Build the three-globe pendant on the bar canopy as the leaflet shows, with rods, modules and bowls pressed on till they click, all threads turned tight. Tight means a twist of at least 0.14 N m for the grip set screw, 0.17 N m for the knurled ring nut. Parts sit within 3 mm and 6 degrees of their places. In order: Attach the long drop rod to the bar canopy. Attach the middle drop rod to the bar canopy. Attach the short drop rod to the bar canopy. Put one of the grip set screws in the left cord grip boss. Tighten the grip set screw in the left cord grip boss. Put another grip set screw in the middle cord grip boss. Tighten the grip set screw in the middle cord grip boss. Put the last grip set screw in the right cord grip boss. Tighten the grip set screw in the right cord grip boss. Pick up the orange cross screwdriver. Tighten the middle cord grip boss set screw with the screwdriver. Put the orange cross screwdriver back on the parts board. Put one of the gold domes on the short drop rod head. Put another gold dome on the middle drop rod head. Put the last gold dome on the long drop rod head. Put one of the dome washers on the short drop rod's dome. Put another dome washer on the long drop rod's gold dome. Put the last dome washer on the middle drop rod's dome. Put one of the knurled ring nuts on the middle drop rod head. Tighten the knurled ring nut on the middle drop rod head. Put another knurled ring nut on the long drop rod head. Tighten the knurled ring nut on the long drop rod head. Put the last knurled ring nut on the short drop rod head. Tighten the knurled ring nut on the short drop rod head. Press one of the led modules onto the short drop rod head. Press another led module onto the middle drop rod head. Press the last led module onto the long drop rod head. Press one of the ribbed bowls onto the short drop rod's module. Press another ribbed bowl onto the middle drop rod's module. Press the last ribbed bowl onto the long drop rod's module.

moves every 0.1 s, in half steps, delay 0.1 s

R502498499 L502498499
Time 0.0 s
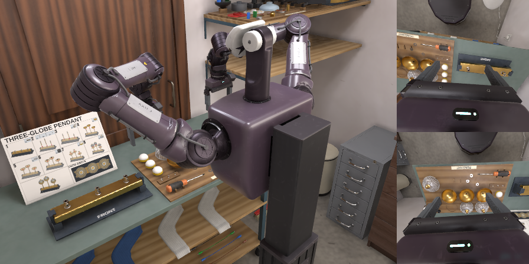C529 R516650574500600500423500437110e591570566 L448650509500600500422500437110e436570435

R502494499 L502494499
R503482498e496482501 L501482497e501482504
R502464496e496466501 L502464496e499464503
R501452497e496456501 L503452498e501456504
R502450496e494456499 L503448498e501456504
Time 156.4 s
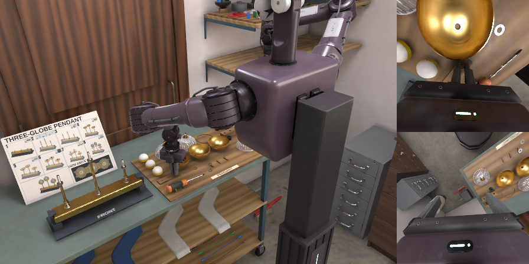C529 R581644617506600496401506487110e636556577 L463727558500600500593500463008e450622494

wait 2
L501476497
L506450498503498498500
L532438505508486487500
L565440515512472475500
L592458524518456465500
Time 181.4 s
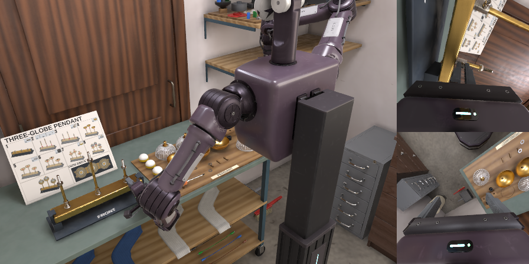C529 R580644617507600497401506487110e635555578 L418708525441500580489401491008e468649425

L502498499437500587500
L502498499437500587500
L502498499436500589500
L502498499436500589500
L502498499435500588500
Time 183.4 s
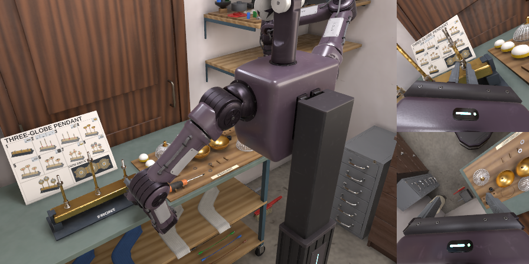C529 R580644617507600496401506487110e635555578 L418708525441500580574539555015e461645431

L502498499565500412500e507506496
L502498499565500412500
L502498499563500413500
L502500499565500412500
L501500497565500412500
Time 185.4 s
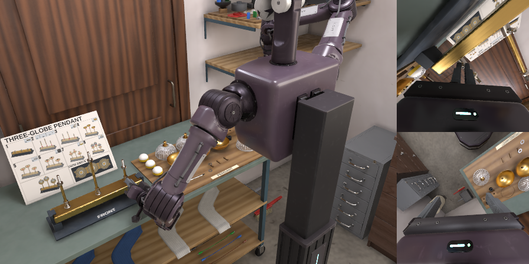C529 R580644617507600497401506487110e635555578 L418708525441500580445427459008e470650423

L500498500448500574500e479494516
L500498500440500584500
L500498500435500588500
L500498500435500588500
L500498500436500589500
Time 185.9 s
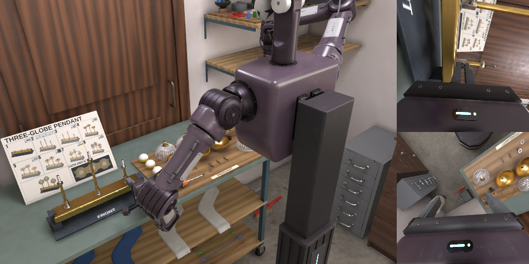C529 R580644617507600497401506487110e635556577 L418708525440500580514402510008e465648426

L500498500436500589500
L500498500437500587500
L500498500437500587500
L500498500436500589500
L500498500436500589500e485492517
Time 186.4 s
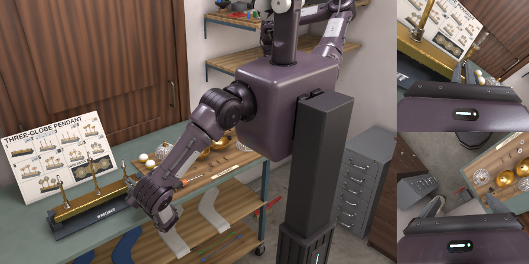C529 R580644617507600497401506487110e635556577 L418708525440500580572456553008e463647429

L500498500435500588500
L500498500437500587500
L500498500445500577500
L500498500455500563510
L500498500472500537507
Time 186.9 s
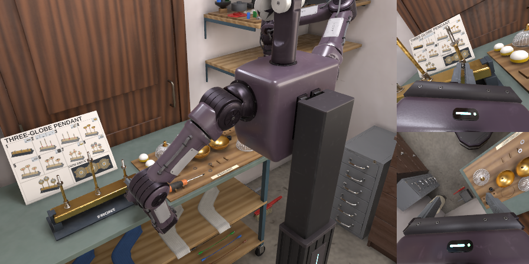C529 R580644617507600497401506487110e635555577 L418708525441500580568553551008e460645432

hold
hold
hold
hold
L502500499
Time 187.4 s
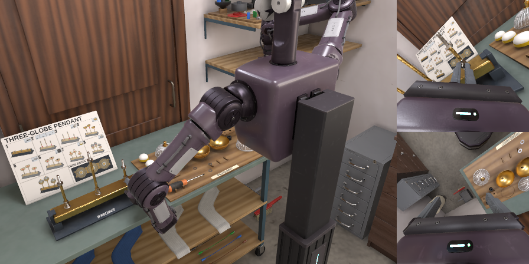C529 R580644617506600497401506487110e635555577 L417708525440500580558569543015e459645432

hold
L503500498504500495500
L503498498522500471500
L502498499540500445500
L502498499554500426500
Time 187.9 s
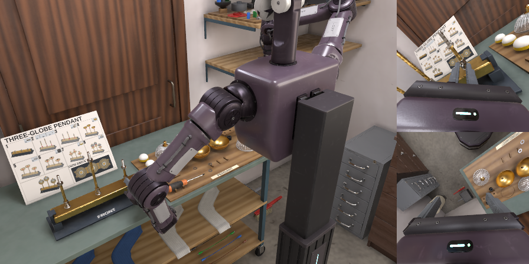C529 R580644617507600497401506487110e635555577 L418708525441500580564560548015e460645432

L502500499561500417500
L502500499563500413500e507504496
L501498497565500412500
L501498497565500412500
L502498499565500412500
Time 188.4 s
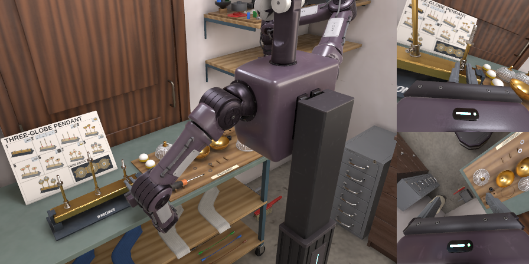C529 R580644617507600496401506487110e635555577 L418708525441500580576467556015e462646429

L502498499563500413500
L502498499563500413500
L502498499564500411500e508504495
L502500499564502411500
L501498497565500412500
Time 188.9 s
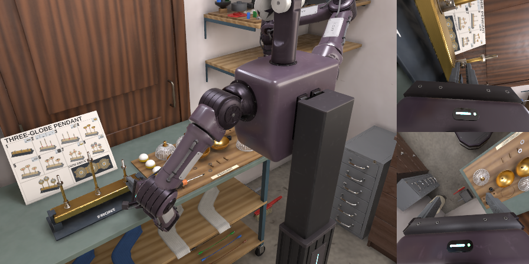C529 R580644617507600497401506487110e635555578 L418708525440500580515402511015e466648427

L501500497561500415500
L501498497555500423500
L502498499547500436500
L502498499528500463500
hold
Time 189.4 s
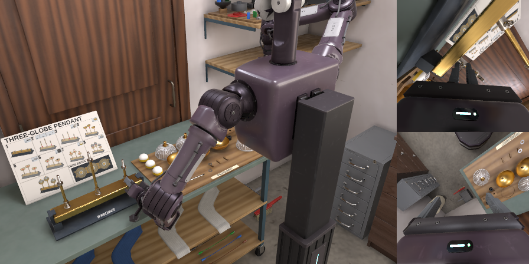C529 R580644617507600497401506487110e635555578 L418708525441500580443430458015e471650423

hold
L500498500498500501485
hold
hold
hold
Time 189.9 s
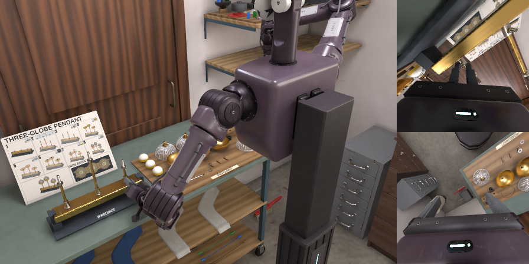C529 R580644617507600497401506487110e635555578 L418708525441500580442431457015e470650423

hold
hold
L501498497498500504500
L501498497481500529500
L501498497461500557500
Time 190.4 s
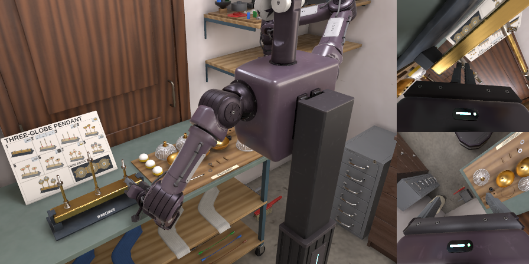C529 R580644617507600497401506487110e635555578 L418708525441500581445427459008e470650423

L501498497446500574500e480492513
L501498497440500584500
L501498497438500588500
L501498497436500589500
L501498497437500587500
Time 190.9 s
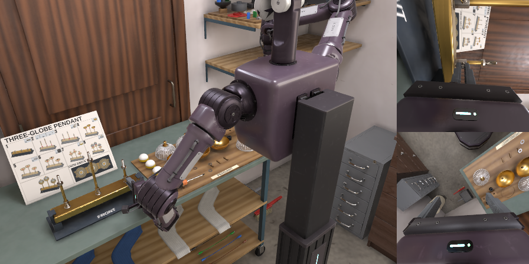C529 R580644617506600496401506487110e635555578 L418708525441500581523404516008e466648427

L501498497437498587500
L502498499436500589500e484494515
L502498499436500589500
L502498499438500588500
L501498497436500589500
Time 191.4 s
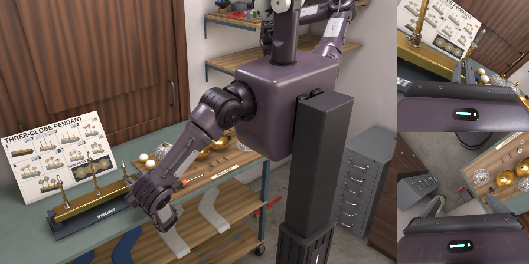C529 R580644617507600497401506487110e635555577 L417708525441500580576466556008e462646429

L501498497435500588500
L502498499439500585500
L502498499445500577500
L502498499455500563510
L502498499474500536507
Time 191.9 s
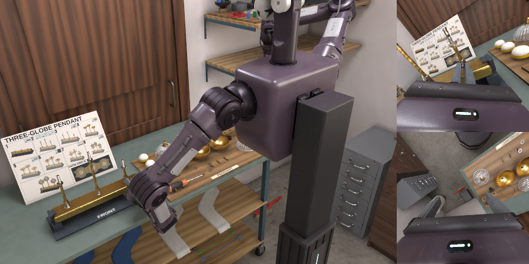C529 R580644617507600497401506487110e635555577 L417708525441500580562564546008e460645432

L502498499492500513500
hold
L502498499504500495500
L502498499521500470500e497498502
L502500499540500445500
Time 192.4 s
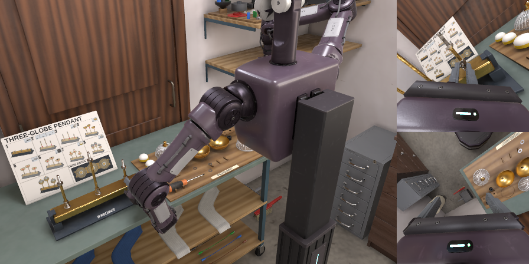C529 R580644617507600497401506487110e635555578 L417708525441500580561565546015e460645432

L502498499553500427500
L503500498560500416500
L501498497565500412500
L502498499565500412500
L501498497565500412500
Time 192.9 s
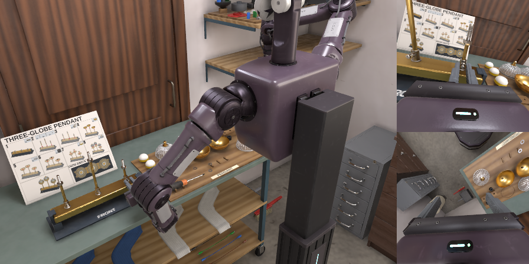C529 R580644617507600497401506487110e635555577 L417708525441500580578477558015e462646430

L501500497565500412500e508506495
L502500499563500413500
L502498499563500413500
L502498499564500411500
L502498499565500412500
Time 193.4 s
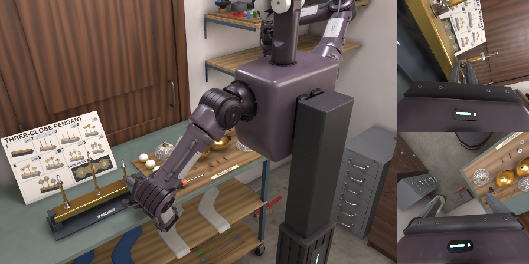C529 R580644617507600496401506487110e635556577 L417708525441500580524404517015e465648427

L502498499563500413500
L502500499561500415500e513504494
L501498497557500422500
L501498497547500436485
L501500497526500464500
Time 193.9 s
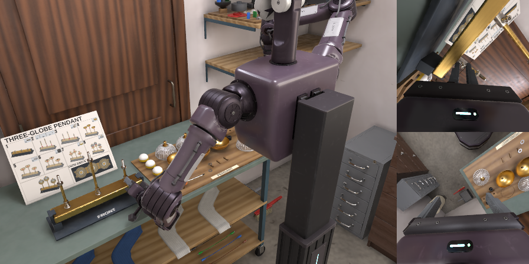C529 R580644617507600496401506487110e635555578 L418708525441500580449422462015e469650425

L502498499
L502498499502500499500
hold
hold
L502498499496500505500
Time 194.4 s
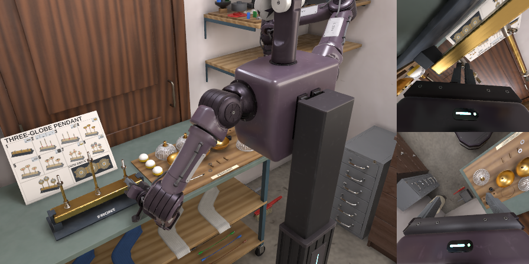C529 R580644617506600496401506487110e635555578 L418708525440500580442431456008e470650424

L502498499478500529500
L502498499460500555500
L502498499447500573500
L502498499440500584500
L502498499437500587500
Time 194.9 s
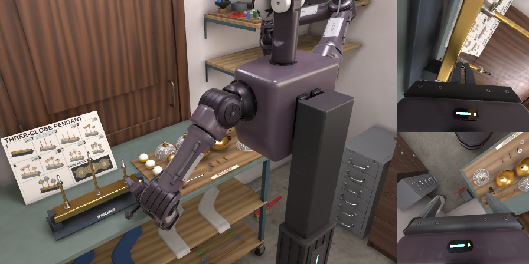C529 R580644617507600497401506487110e635555578 L418708525440500580481403485008e468649425

L502498499435500588500e478492514
L502498499436500589500
L502498499436502589500
L502498499435500588500
L502498499437500587500
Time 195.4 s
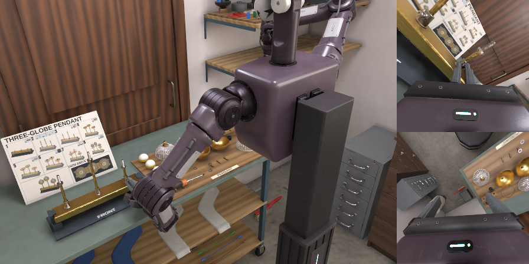C529 R580644617507600497401506487110e635556577 L418708525441500581558431543008e464647428

L502498499437500587500
L502498499436500589500
L502498499436500589500e486494519
L502498499437500587500
L502498499443500578500
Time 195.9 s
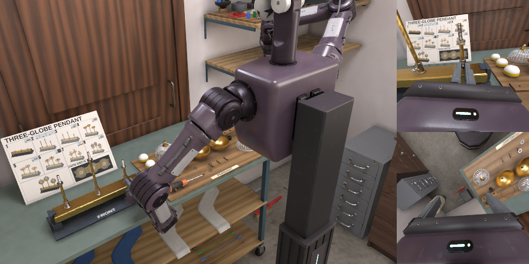C529 R580644617507600497401506487110e635555577 L417708525440500580577528557008e461646431

L502498499453500564500
L502498499474500536500
hold
hold
L502498499498500501512
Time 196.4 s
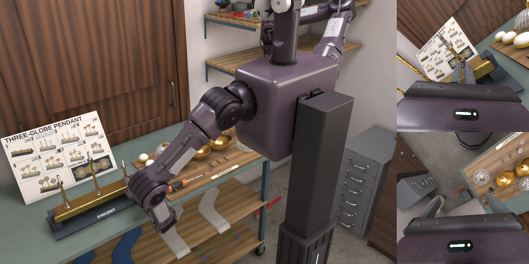C529 R580644617506600497401506487110e635555577 L417708525440500580558569544008e459645433

hold
hold
hold
hold
hold
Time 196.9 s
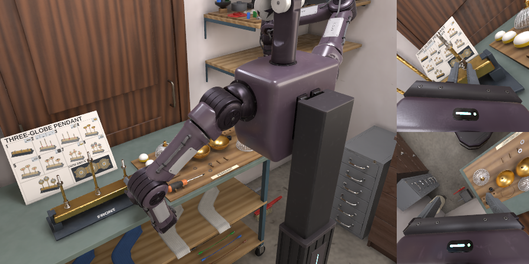C529 R580644617507600497401506487110e635555577 L417708525440500580558569543020e459645433

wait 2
L514500481
L528496465502502496526
L539476475506506484500
L543458500511512466500
L543466536515518442500
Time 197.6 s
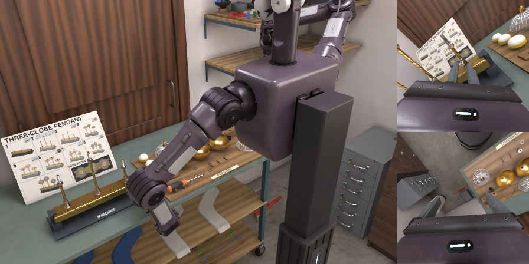C529 R580644617507600497401506487110e635555577 L423706521442501581563565543020e458641429

L544484567518522421500
L548496576516522411500
L551504574511518407500
L553508566505514406500
L554508558499510407500
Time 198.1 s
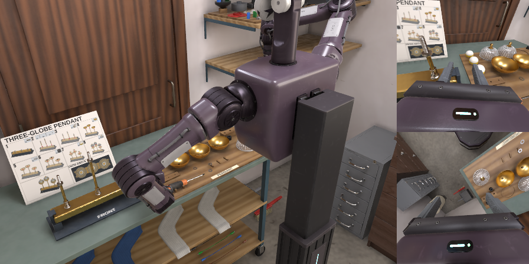C529 R580644617507600496401506487110e635555578 L435702537467523592594498535046e452629426

L555510548491506406500
L556510538485502407500
L554510527479498409500
L554508520473494410500e486492523
L550506510465488413500
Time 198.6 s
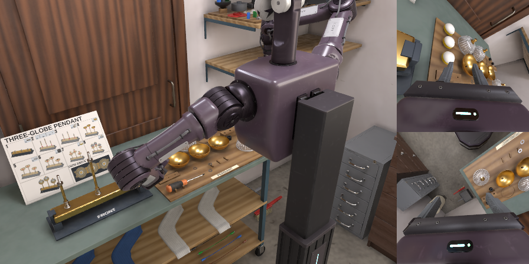C529 R580644617507600497401506487110e635555577 L452706551505547588552423538046e448625430

L548506500457484416500
L544504488451480422500
L542502480447478427500
L535504470441474431500
L531506463438470438500
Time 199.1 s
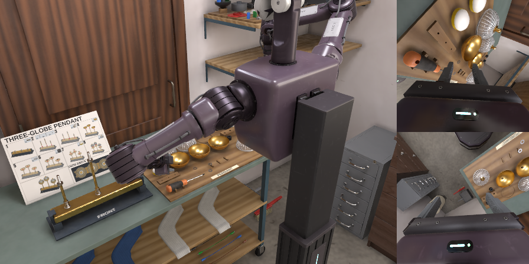C529 R580644617507600497401506487110e635555577 L463707550532565569487431571046e446625435

L525510458435466444500
L520516454433466453500
L513522465451474470500
L507526478472486483500
L504518488486494493500
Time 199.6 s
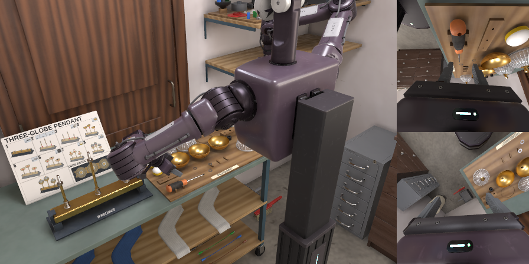C529 R580644617507600497401506487110e635555577 L469712539551576540442496581046e446629443

hold
hold
hold
L502500499
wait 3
L499518496
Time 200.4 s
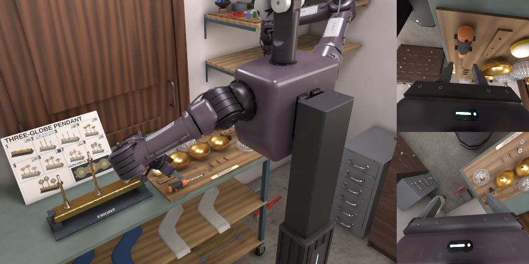C529 R580644617506600496401506487110e635555577 L469714538552577538441500581046e446630444

L496540493502502499500
L497548495
L498546497
L501538497
L501526497
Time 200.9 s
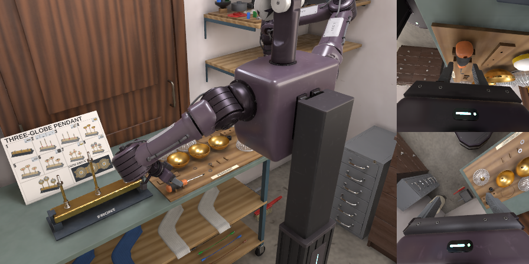C529 R580644617507600497401506487110e635555577 L469723537553576538442500581046e447634447

L501512497
hold
L502500499
L502500499500500500460
L502498499500500500460
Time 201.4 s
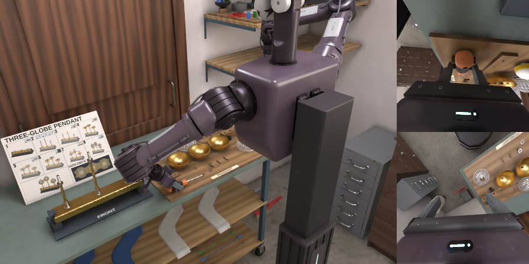C529 R580644617506600497401506487110e635555577 L469727537552576538441500581046e448635448

L502498499500500500460
hold
L501498497500500500461
hold
hold
hold
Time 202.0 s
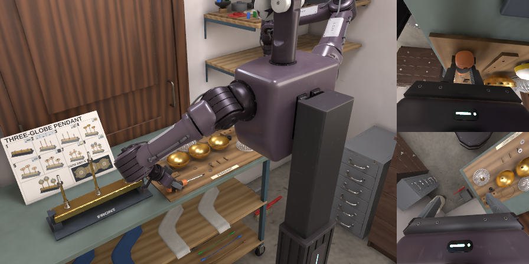C529 R580644617507600497401506487110e635555577 L469727537552576538441500581033e448635448

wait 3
L502478499
L501454497
L497434495500498500500e485466481
L493424490498492501500
L476422475496480501500
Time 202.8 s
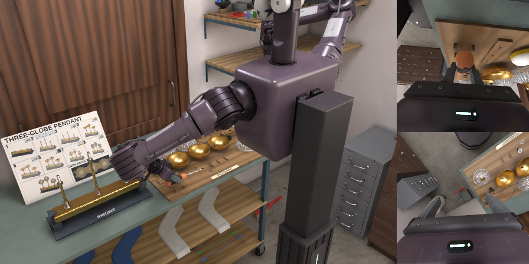C529 R580644617507600496401506487110e635556577 L468714536550577539439500579033e445628442

L460426457492468498500
L443448439490458499500
L434470428491450501500
L431484423493450500500
L431492421493452500500
